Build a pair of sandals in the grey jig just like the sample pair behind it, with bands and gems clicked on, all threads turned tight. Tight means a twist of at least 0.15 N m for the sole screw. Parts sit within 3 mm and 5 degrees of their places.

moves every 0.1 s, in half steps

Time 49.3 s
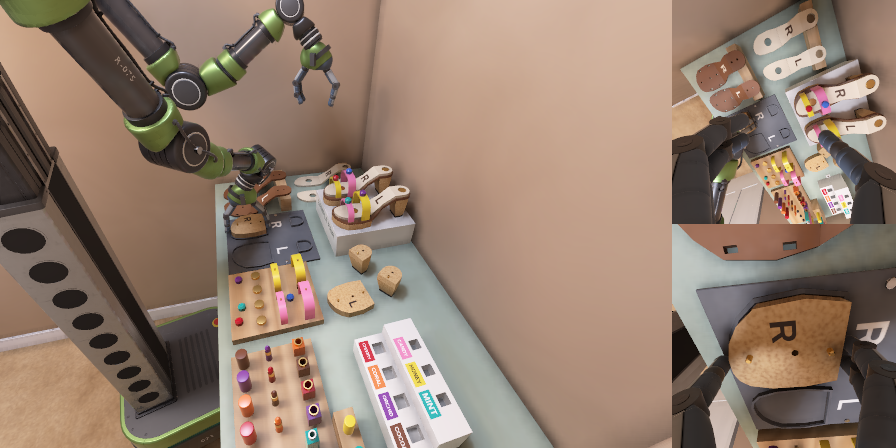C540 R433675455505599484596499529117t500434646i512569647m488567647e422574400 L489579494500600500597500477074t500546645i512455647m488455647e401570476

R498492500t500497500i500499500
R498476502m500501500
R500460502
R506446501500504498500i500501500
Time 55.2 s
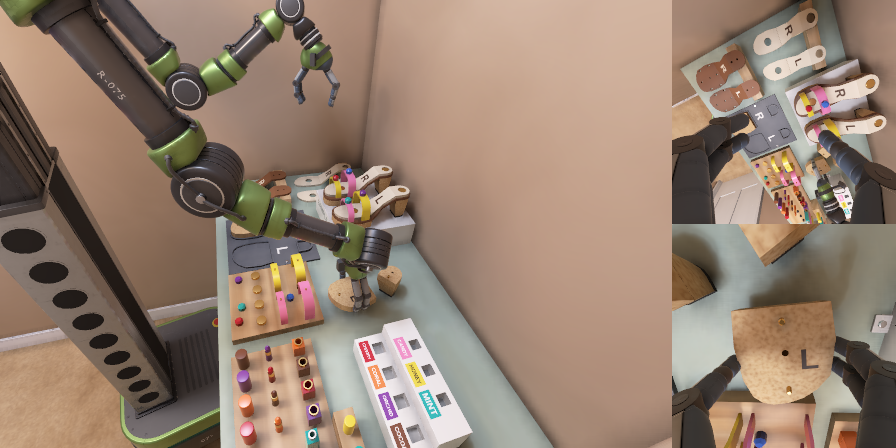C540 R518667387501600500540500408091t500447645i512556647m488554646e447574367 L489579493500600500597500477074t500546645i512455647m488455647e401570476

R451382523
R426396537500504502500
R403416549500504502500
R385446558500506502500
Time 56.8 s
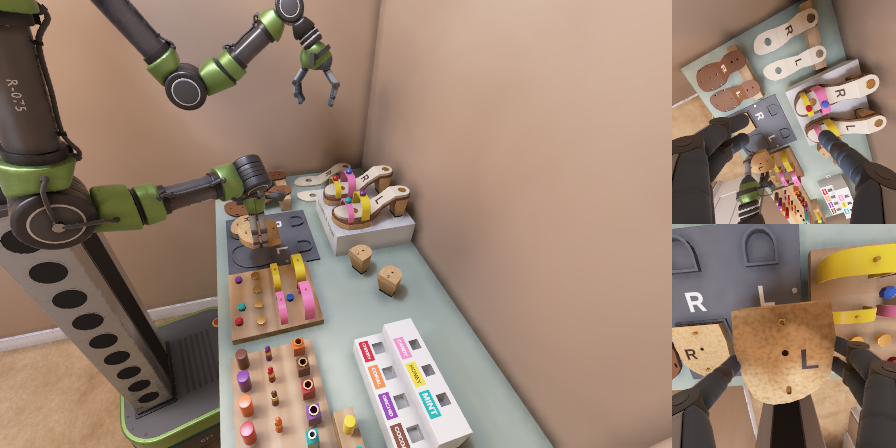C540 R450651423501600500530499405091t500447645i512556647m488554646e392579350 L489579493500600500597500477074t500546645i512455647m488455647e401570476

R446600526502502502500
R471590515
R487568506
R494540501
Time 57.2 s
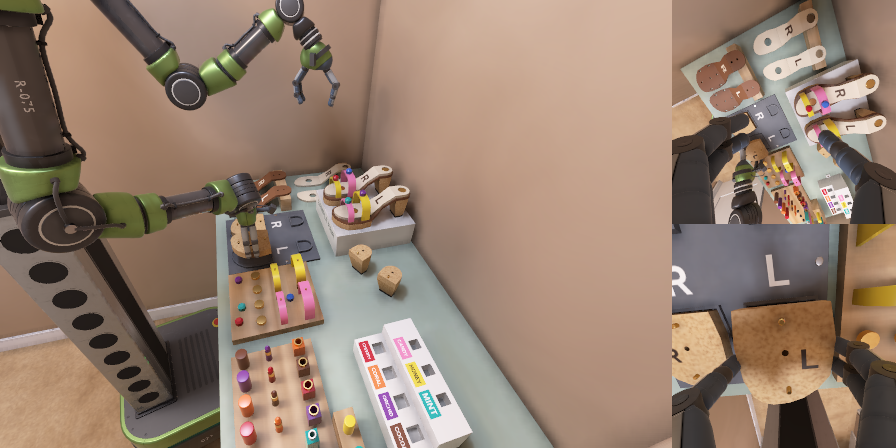C540 R443666427500600500529500404091t500447645i512556647m488554646e395580349 L489579493500600500597500477074t500546645i512455647m488455647e401570476

hold
R498508500500500498500
hold
hold
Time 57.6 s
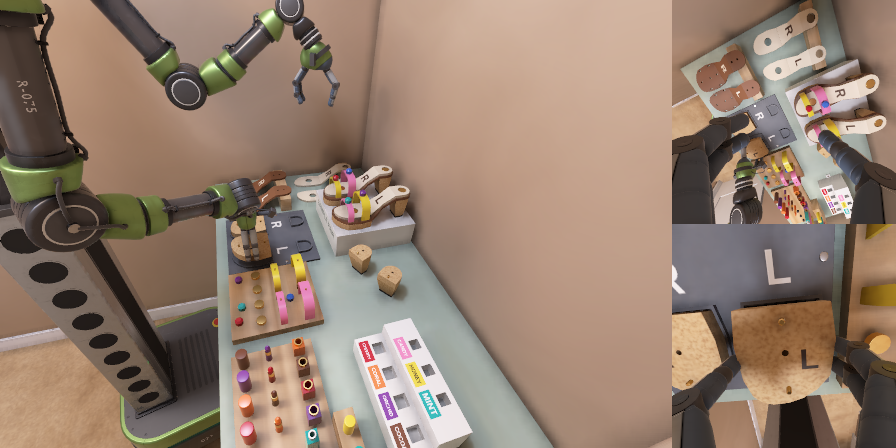C540 R443668427500600500529500404091t500447645i512556647m488554646e395580350 L489579493500600500597500477074t500546645i512455647m488455647e401570476

hold
R498510500
R498520500
R498530500
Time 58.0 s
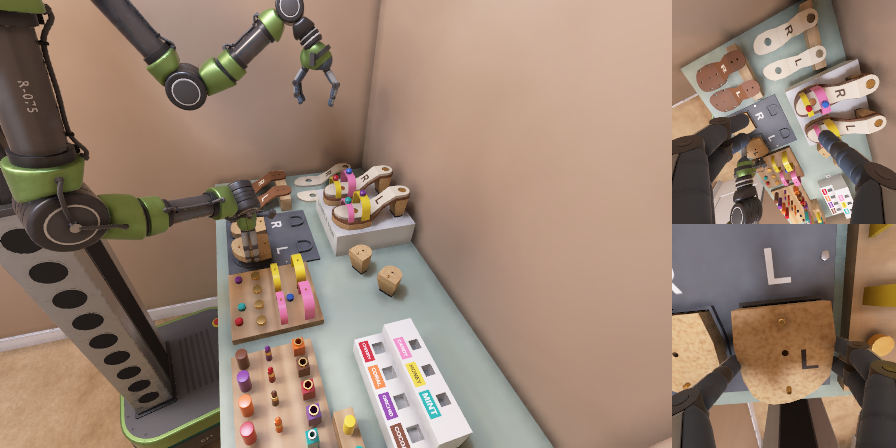C540 R443670427500600500529500404091t500447645i512556647m488554646e395580350 L489579493500600500597500477074t500546645i512455647m488455647e401570476

R498534500
R500530500
R500524500
hold
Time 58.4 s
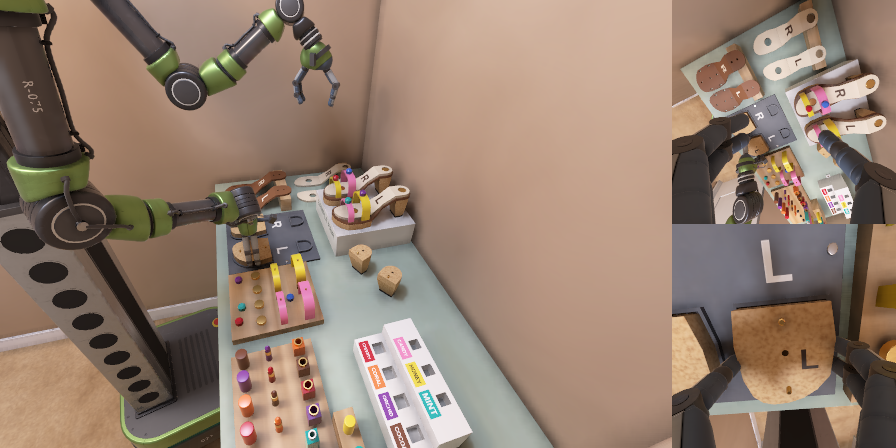C540 R443674427500600500529500404091t500447645i512556647m488554646e397580352 L489579493500600500597500477074t500546645i512455647m488455647e401570476

R498508500
hold
hold
R498502500
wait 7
Rt500525499i500478500m500478500
Rt500512500i500489501m500490501
Rt500499500i500501500m500501500
Rt500499500i500502500m500502500
Rt500498500i500503500m500503500
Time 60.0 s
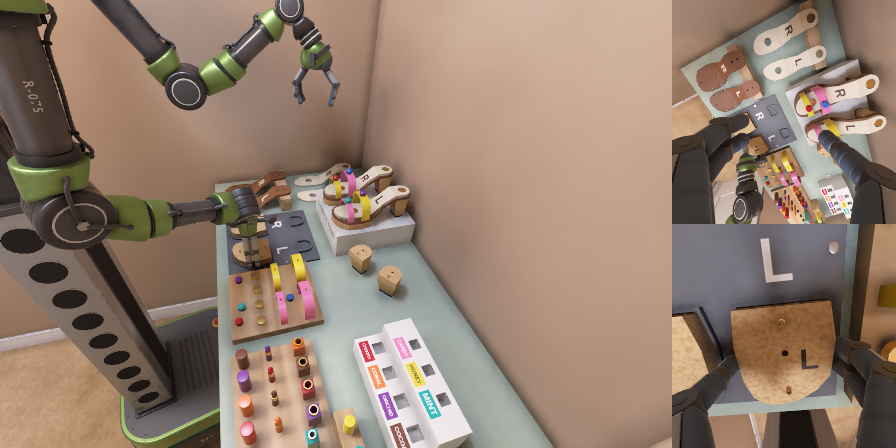C540 R443674427500600500529500404097t500444645i512559646m488557646e397580352 L489579493500600500597500477074t500546645i512455647m488455647e401570476

Rt500497500i500503500m500503500
Rt500492500i500505500m500505500
Rt500494500i500503500m500503500
Ri500499500
Ri500498500
hold
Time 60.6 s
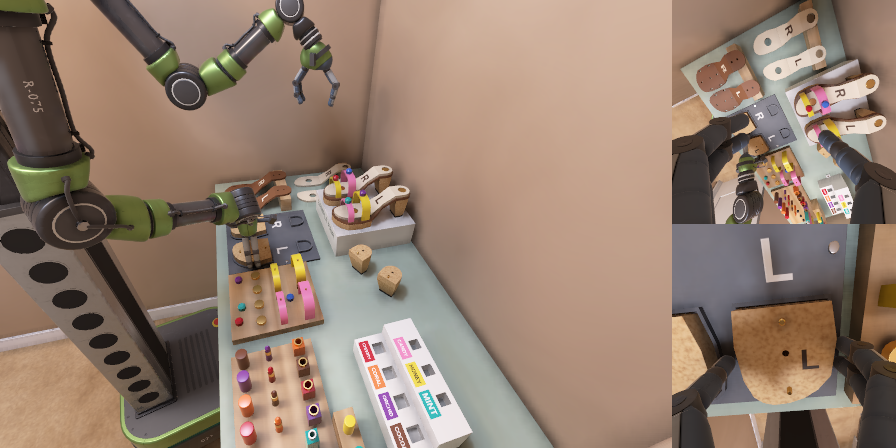C540 R443674427500600500529500404106t500438645i512561647m488561646e397580352 L489579493500600500597500477074t500546645i512455647m488455647e401570476

R498492500
R498476500
R500452498
R502430498498502500500
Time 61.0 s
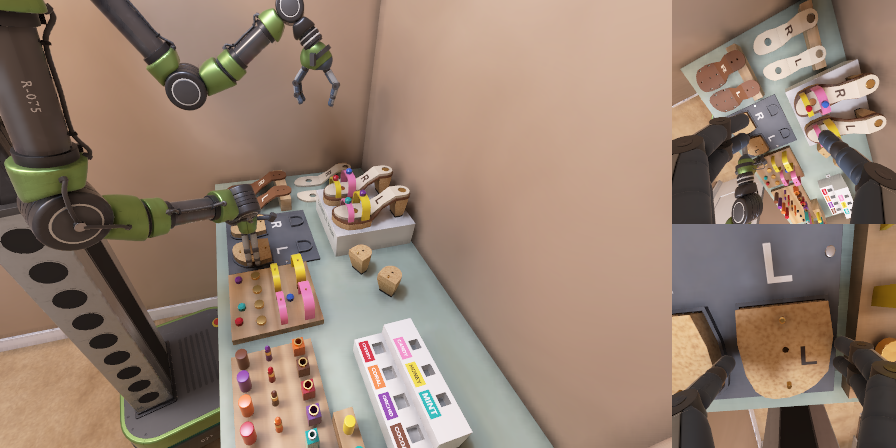C540 R443671427500600500529500404106t500438645i512561647m488561646e396580351 L489579493500600500597500477074t500546645i512455647m488455647e401570476

R518410493498506500500
R539398487498512500500t500502500i500499500m500499500
R571404479500520500500t500511500i500491500m500490500
R599424472500526500500t500514500i500488500m500488500
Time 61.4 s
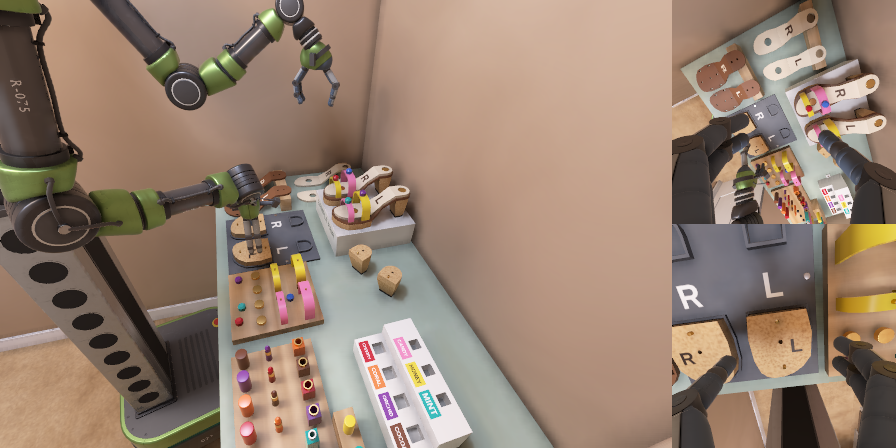C540 R448656425501600500524500403100t500441645i512559647m488558646e393579349 L489579493500600500597500477074t500546645i512455647m488455647e401570476

R618452465500532500500t500513500i500488500m500488500
R631474464500534500500t500506500i500490500m500495500
R636490460500536500500t500504500i500495500m500495500
R638498459498536500500i500499500m500498500
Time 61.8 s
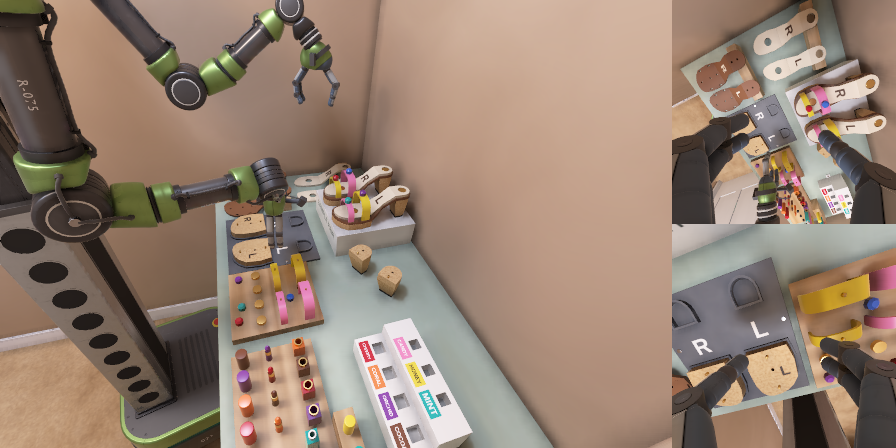C540 R468649420500600500506500400076t500453645i512546647m488547646e396581358 L489579493500600500597500477074t500546645i512455647m488455647e401570476

R638500459498538498500t500510500i500495500m500493500
R638500459498538498500t500502500i500499500m500499500
R638500461498538498500t500499500i500499500m500499500
R638500461500536498500
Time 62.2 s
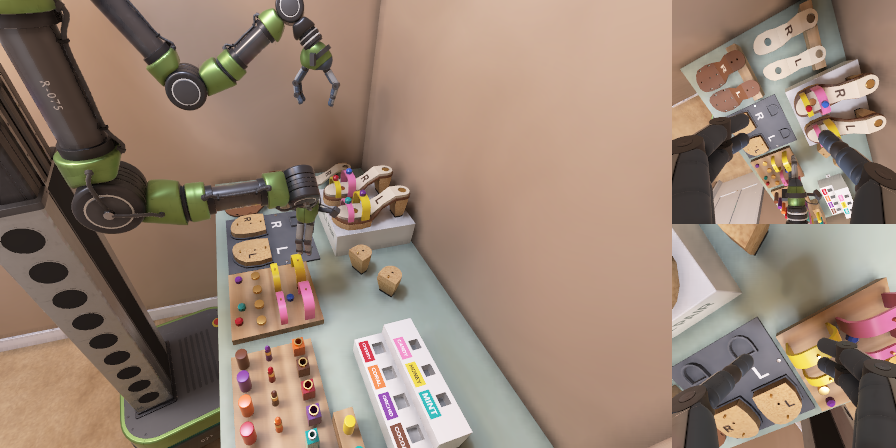C540 R491649413500600500485500401069t500457645i512544647m488544646e408582365 L489579493500600500597500477074t500546645i512455647m488455647e401570476

R638500461500536500500
R636500458500536500500
R638500459500536500500
R636500458498536498500
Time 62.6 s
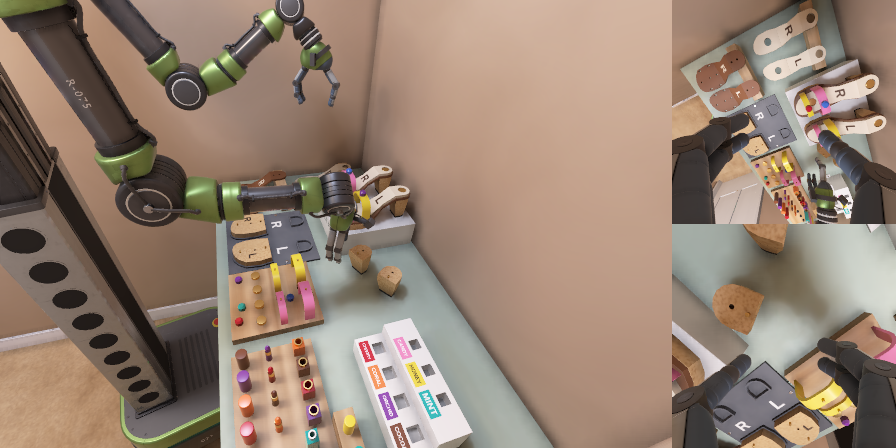C540 R513649407499600500465500406071t500456645i512544647m488544646e424581369 L489579493500600500597500477074t500546645i512455647m488455647e401570476

R638500461498536498500
R636500460498536498500
R627504463500536498500
R614508467500532498500
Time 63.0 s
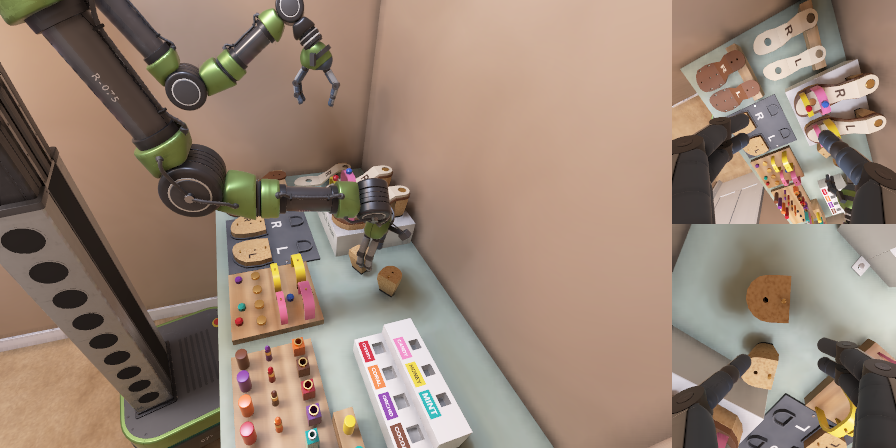C540 R535650401500600500447500415071t500456645i512544647m488544646e443575371 L489579493500600500597500477074t500546645i512455647m488455647e401570476

R586514474500524498500
R556518482498516498500
R528516491
hold
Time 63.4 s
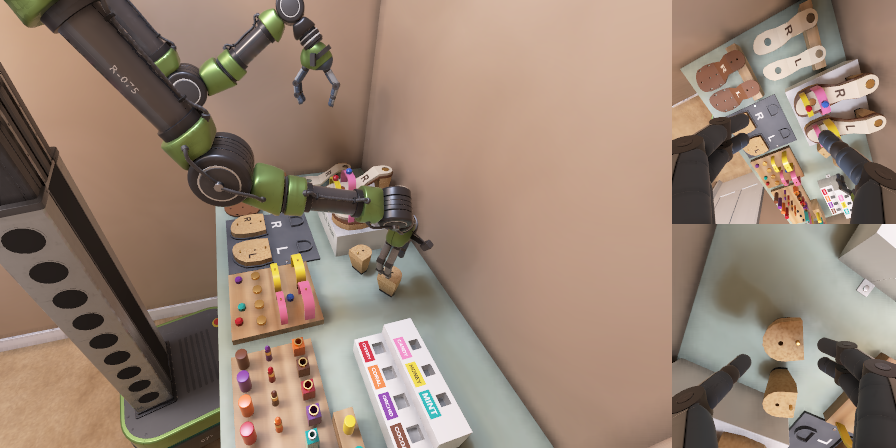C540 R547652397500600500438500421071t500456645i512544647m488544646e454570372 L489579493500600500597500477074t500546645i512455647m488455647e401570476

hold
R498502500
hold
hold
R496514499502500500500
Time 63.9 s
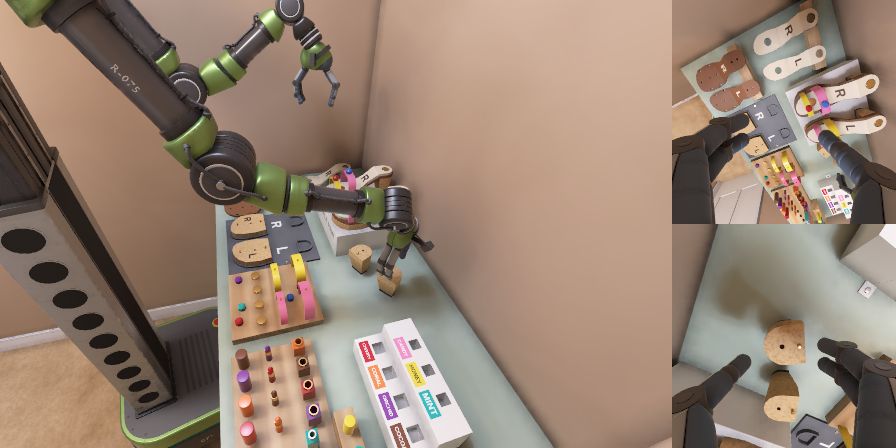C540 R547653397500600499438500422071t500456645i512544647m488544646e455570372 L489579493500600500597500477074t500546645i512455647m488455647e401570476

R496530499502498500500
R496546499
R498554500
R498548500
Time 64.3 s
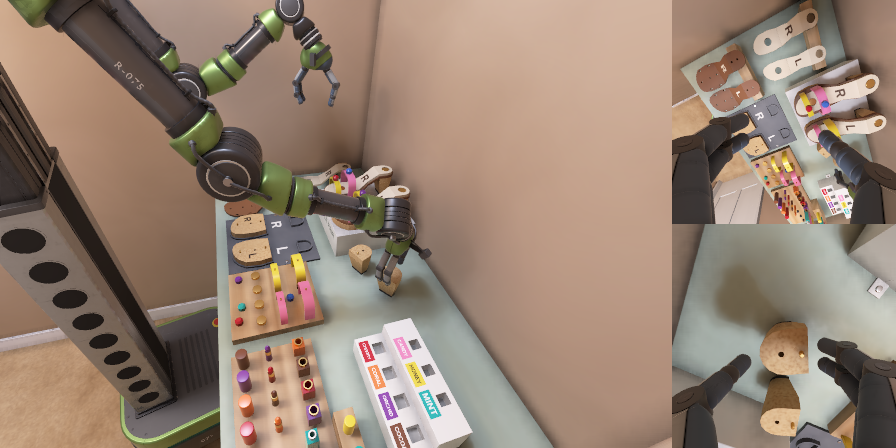C540 R547660397500600500439500421071t500456645i512544647m488544646e458568372 L489579493500600500597500477074t500546645i512455647m488455647e401570476

R498538500
hold
hold
hold
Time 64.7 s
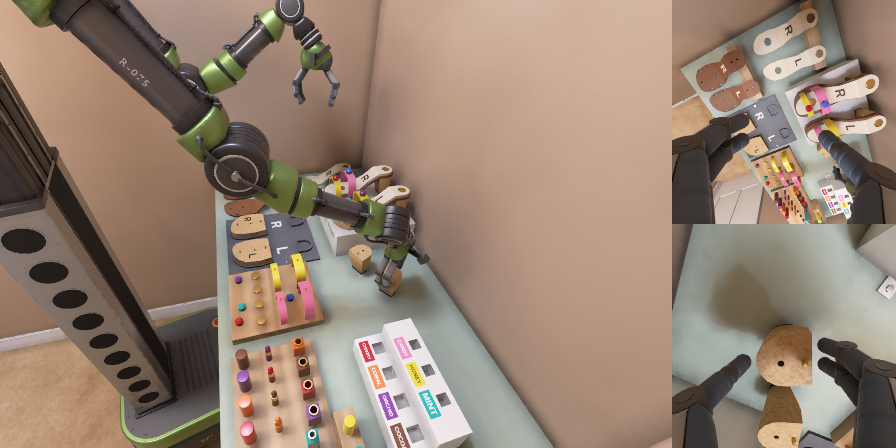C540 R547663397500600500438500421071t500456645i512544647m488544646e461566373 L489579493500600500597500477074t500546645i512455647m488455647e401570476

R496502499t500505500i500496500m500496500
Rt500513500i500488500m500488500
Ri500488500m500488500
Rt500511500i500488500m500488500
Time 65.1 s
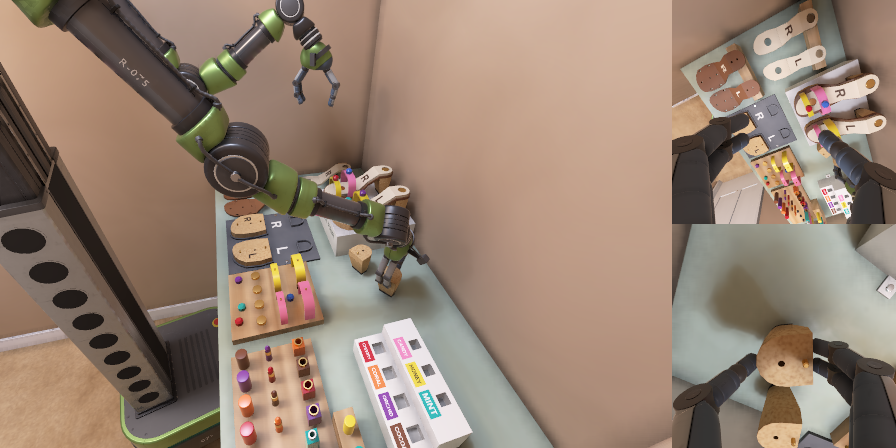C540 R547663397500600500438500421053t500465645i512535647m488535647e461566373 L489579493500600500597500477074t500546645i512455647m488455647e401570476

Rt500503500i500498500m500498500
Rt500512497i500492498m500493498
Rt500521494i500486497m500487497
Rt500522494i500484497m500485497
Rt500522494i500481496m500482496
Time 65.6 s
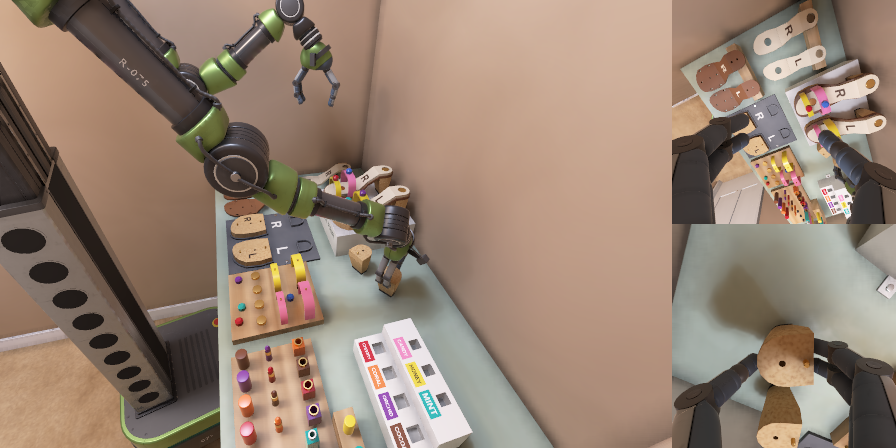C540 R547663397500600500439500421050t500467645i512535647m488534646e461566373 L489579493500600500597500477074t500546645i512455647m488455647e401570476

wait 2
R500482500
R498460502500498500500
R495426503500490500500
R489398504500480500500
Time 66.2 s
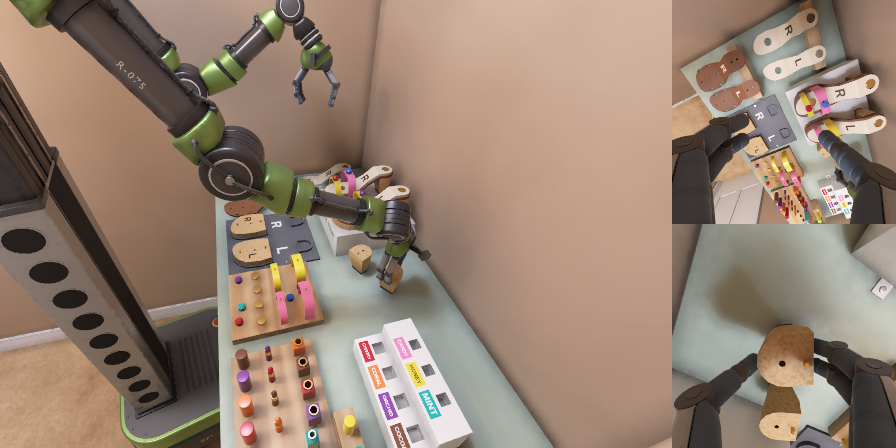C540 R547658398500600500440500420050t500467645i512535647m488534646e458568372 L489579493500600500597500477074t500546645i512455647m488455647e401570476

R478384508500456500500
R468384510500432500500
R458404517500408500500
R456426518500396500500
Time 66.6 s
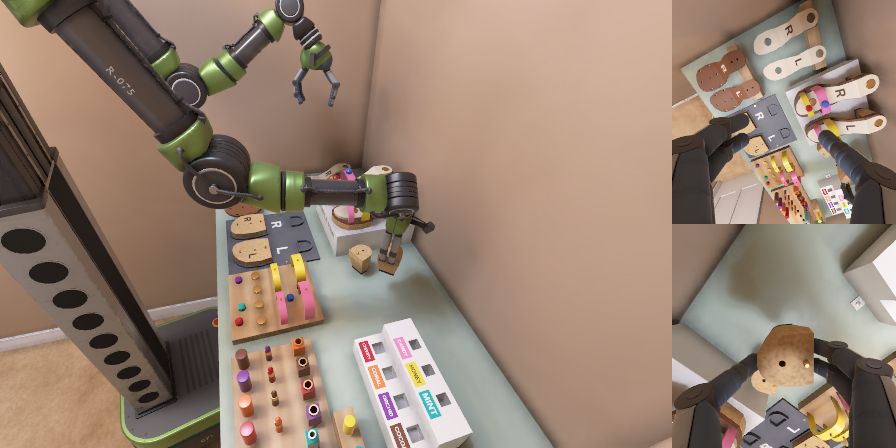C540 R543640399501600500467500406050t500467645i512535647m488534646e452571371 L489579493500600500597500477074t500546645i512455647m488455647e401570476

R456452520500392502500
R459468521500394500500
R469484525499396496500
R478494528500396490500
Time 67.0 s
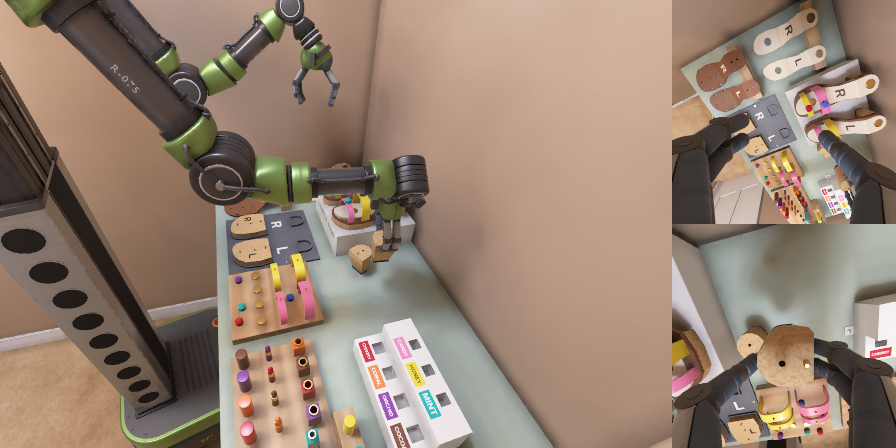C540 R537634402502600500524499403050t500467645i512535647m488534646e455570372 L489579493500600500597500477074t500546645i512455647m488455647e401570476

R488502532497394483500
R491506535495392481500
R493508539494392478500
R492508541492392476500
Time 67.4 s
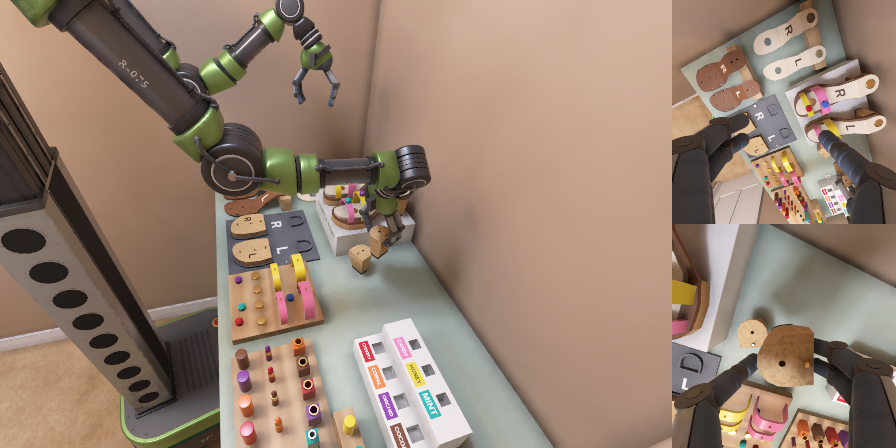C540 R536635408512599501574492433050t500467645i512535647m488534646e458567376 L489579493500600500597500477074t500546645i512455647m488455647e401570476

R492508541491392474500
R492508543489390473500
R490506543487390473500
R488504542486390475500
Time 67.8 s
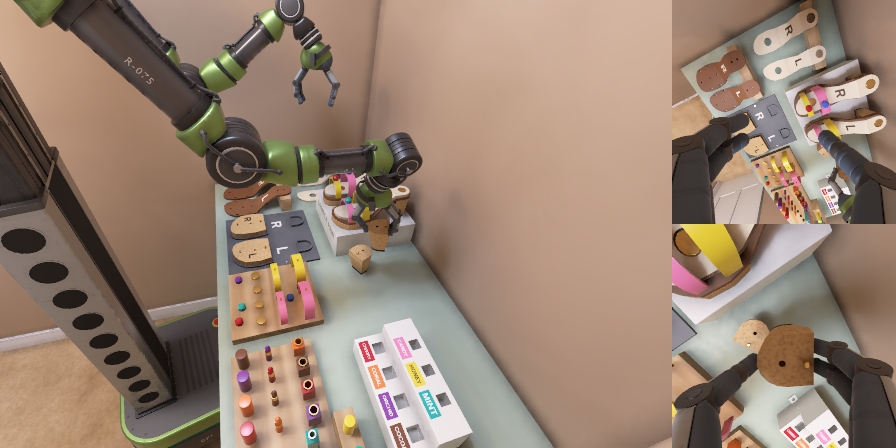C540 R535636415524597507596477488050t500467645i512535647m488534646e457567381 L489579493500600500597500477074t500546645i512455647m488455647e401570476

R480504539484392477500
R473502536483392481500
R463500532481390484500
R452498528478390490500
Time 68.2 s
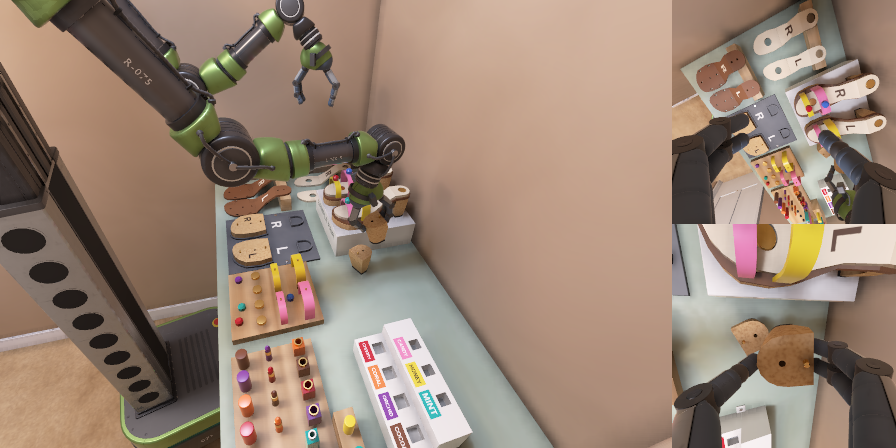C540 R532636421529594515583467546050t500467645i512535647m488534646e452569385 L489579493500600500597500477074t500546645i512455647m488455647e401570476

R441496521472390495500
R430494515469390500500
R421494510469392504500
R413494506468392506500
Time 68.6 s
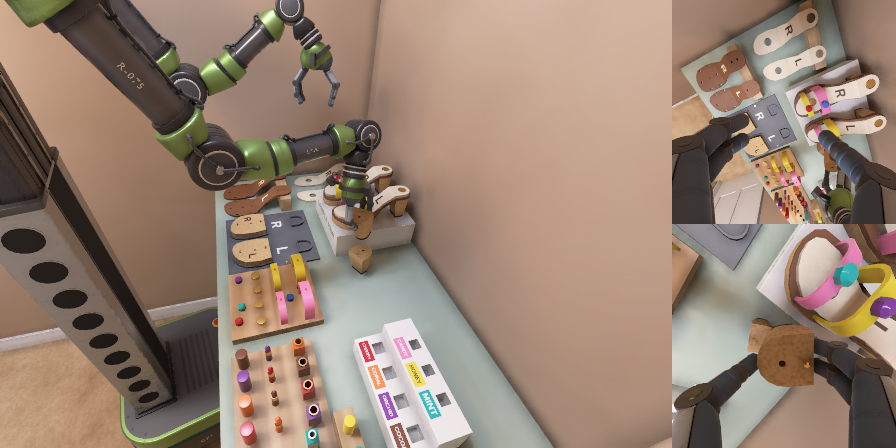C540 R522635424521596516539477589050t500467645i512535647m488534646e443573386 L489579493500600500597500477074t500546645i512455647m488455647e401570476

R410492503470392507500
R408492503472390507500
R406492505474390507500
R405494507476390510500
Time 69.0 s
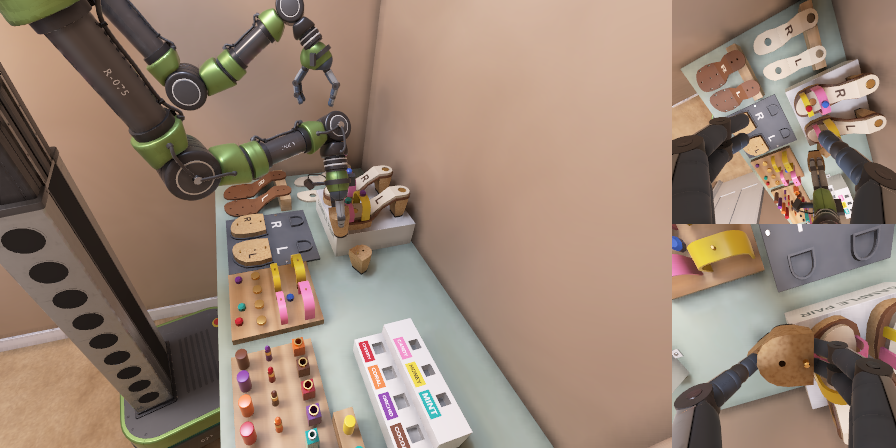C540 R507634425510599510481492598050t500467645i512535647m488534646e431578383 L489579493500600500597500477074t500546645i512455647m488455647e401570476

R406496511480394510500
R412498514482398511500
R425498520488408508500
R440500529493416505500
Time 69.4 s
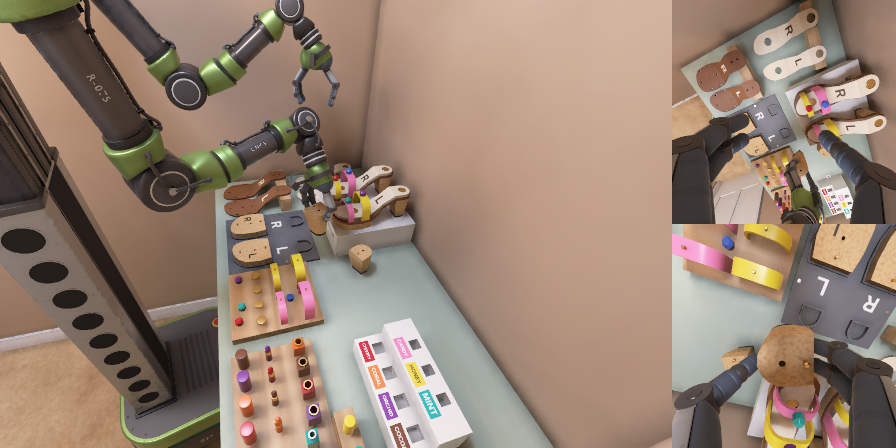C540 R493633427501600502431499572050t500467645i512535647m488534646e420581377 L489579493500600500597500477074t500546645i512455647m488455647e401570476

R446500547498414502500
R447502565500406500500
R444500591500400500500
R442500611500402500500
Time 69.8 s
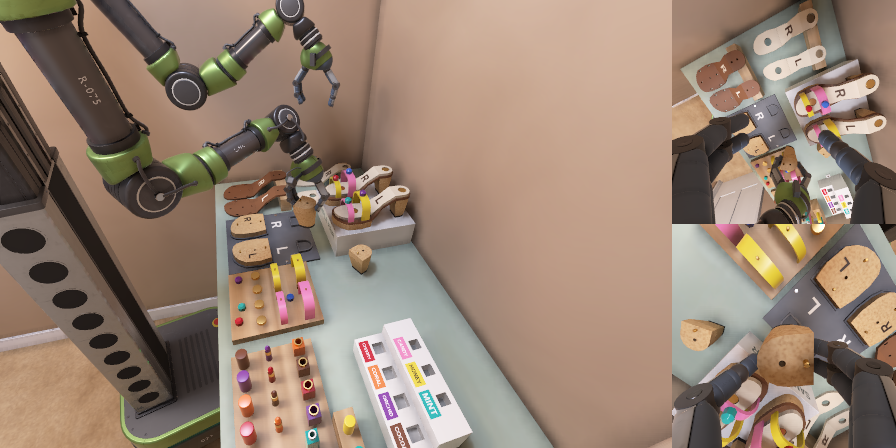C540 R485633436499600500405499530050t500467645i512535647m488534646e415581373 L489579493500600500597500477074t500546645i512455647m488455647e401570476

R445504628502414500500
R448514635502430500500
R455538630502444500500
R462564617502454500500
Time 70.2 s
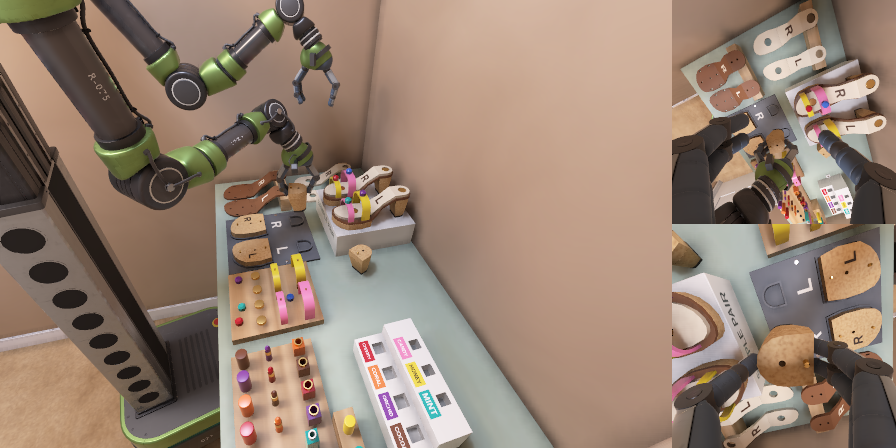C540 R477635457500600499401499487050t500467645i512535647m488534646e417581380 L489579493500600500597500477074t500546645i512455647m488455647e401570476

R469588588502466500500
R479600559502478500500
R486592530
R493572513
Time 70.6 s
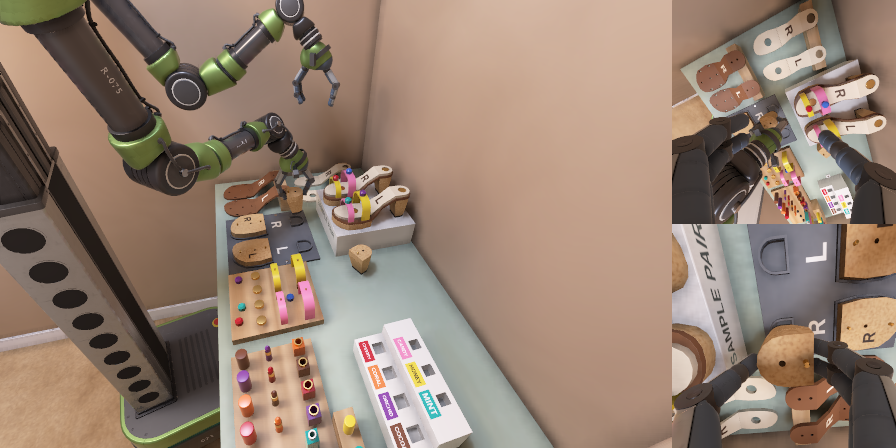C540 R473649469500600499404499471050t500467645i512535647m488534646e419579388 L489579494500600500597500477074t500546645i512455647m488455647e401570476

R497544504
hold
hold
hold
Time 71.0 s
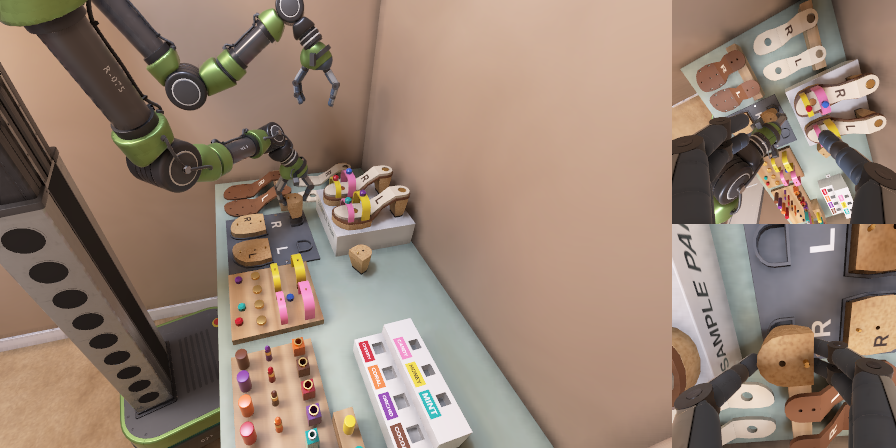C540 R473655470499600500404499471050t500467645i512535647m488534646e420578389 L489579493500600500597500477074t500546645i512455647m488455647e401570476

hold
hold
hold
R498500498
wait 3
R500512500500498500500
R500522502500496500500
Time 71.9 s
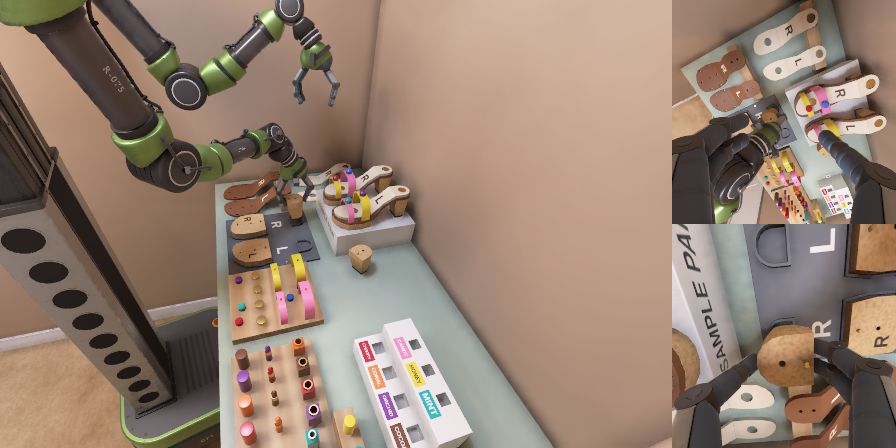C540 R473655470499600500404499471050t500467645i512535647m488534646e420578389 L489579493500600500597500477074t500546645i512455647m488455647e401570476

R500532502498496500500
R498536500
R498532500
R498526500
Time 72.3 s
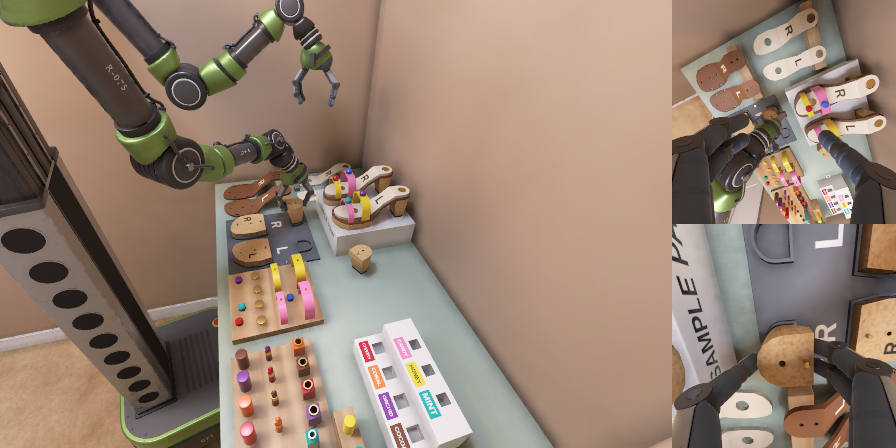C540 R473661470499600499405499470050t500467645i512535647m488534646e421578391 L489579494500600500597500477074t500546645i512455647m488455647e401570476

hold
hold
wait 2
Rt500511498i500490498m500491499
Rt500501500i500500501m500500501
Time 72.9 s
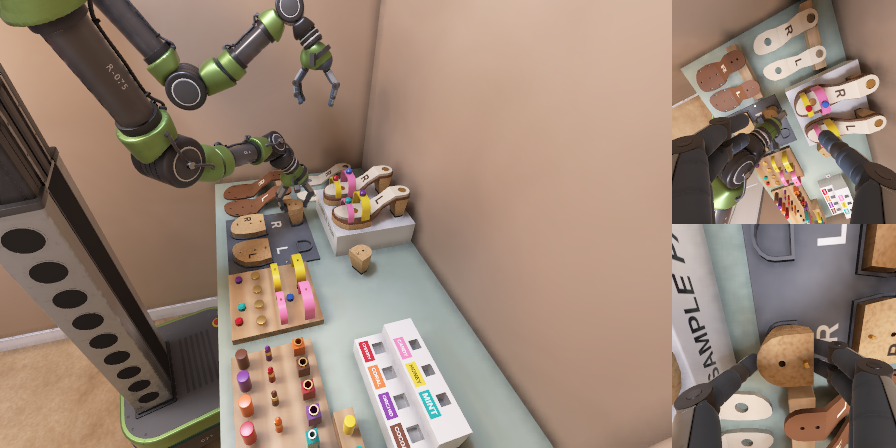C540 R473662470499600499405499469051t500467645i512535647m488535646e421577392 L489579493500600500597500477074t500546645i512455647m488455647e401570476

Rt500499500i500501500m500501500
Rt500498500i500503500m500502500
Rt500497500i500503500m500503500
Rt500497500i500503500m500503500
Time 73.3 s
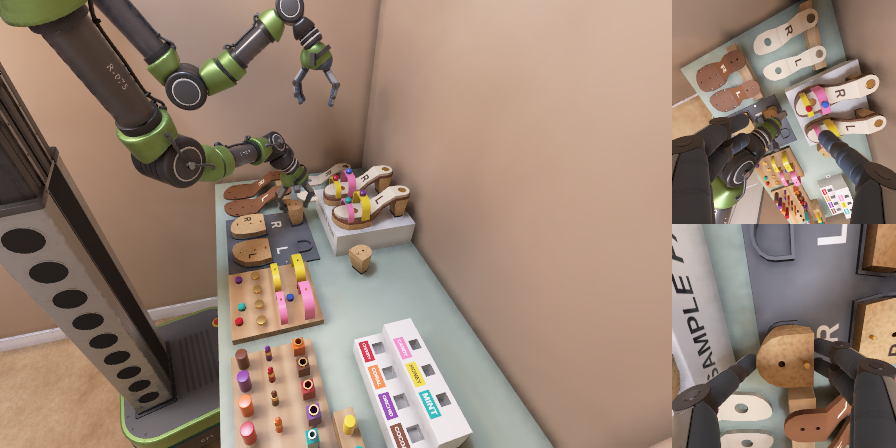C540 R473662470499600499405499469057t500464645i512538647m488537647e421577392 L489579494500600500597500477074t500546645i512455647m488455647e401570476

hold
Rt500497500i500501500
R498492498
R498476500
R500458498
